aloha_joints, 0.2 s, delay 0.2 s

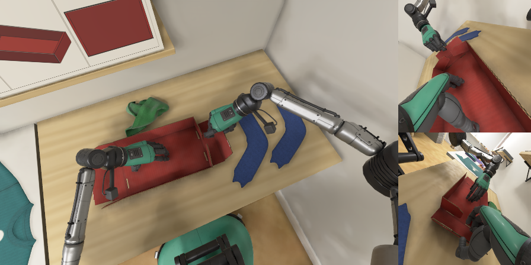R joints 74 57 -81 84 119 -63 -75, 502 -213 58, 0 8 -100, 4 100 8, 20, tips 17 23 106, 17 73 108, 6 44 74, -10 40 66, -22 39 59. L joints 42 18 -33 82 66 -83 -60, 505 47 15, 2 -3 -100, 0 100 -3, 96, tips 15 11 122, 21 -106 124, 4 -107 125, -13 -107 122, -28 -103 103. Torso joints 241. Base. Camera 300 -54 676, 35 -14 -93, -38 -93 0
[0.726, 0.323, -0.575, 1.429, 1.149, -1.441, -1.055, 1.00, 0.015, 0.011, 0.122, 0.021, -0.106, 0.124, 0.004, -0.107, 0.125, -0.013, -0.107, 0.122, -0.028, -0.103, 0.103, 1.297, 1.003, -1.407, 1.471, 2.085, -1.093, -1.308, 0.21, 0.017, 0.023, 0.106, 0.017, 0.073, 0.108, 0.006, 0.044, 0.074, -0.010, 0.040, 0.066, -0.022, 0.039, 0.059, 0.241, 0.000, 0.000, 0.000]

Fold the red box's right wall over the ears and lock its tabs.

[0.728, 0.314, -0.594, 1.389, 1.131, -1.439, -1.068, 0.91, 0.014, 0.008, 0.123, 0.021, -0.106, 0.124, 0.005, -0.100, 0.128, -0.013, -0.107, 0.122, -0.028, -0.104, 0.102, 1.301, 0.992, -1.406, 1.460, 2.086, -1.100, -1.307, 0.20, 0.016, 0.024, 0.106, 0.016, 0.073, 0.108, 0.006, 0.043, 0.074, -0.010, 0.040, 0.066, -0.021, 0.039, 0.059, 0.240, 0.000, 0.000, 0.000]
